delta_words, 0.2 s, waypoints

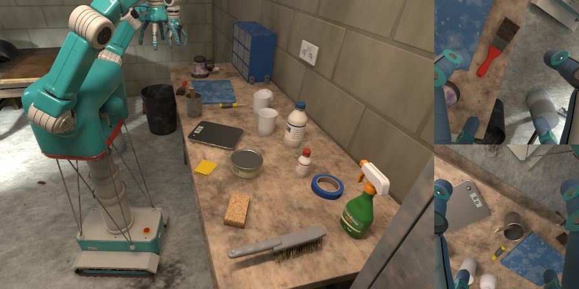R -219 263 1052, 0 100 0, 2 0 100, 126, tips 0 -73 123, 72 0 123, 0 72 123, -72 0 123. L -219 373 1469, 0 100 0, -27 0 -96, 95, tips 0 55 124, 53 0 124, 0 -53 124, -53 0 124. Camera 1559, 1 58 82, 100 -1 0

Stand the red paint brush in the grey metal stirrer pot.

R right 0 L right 1 down 48 away 4 cw 8 close 6t500501500i493500500m500507500r507500500
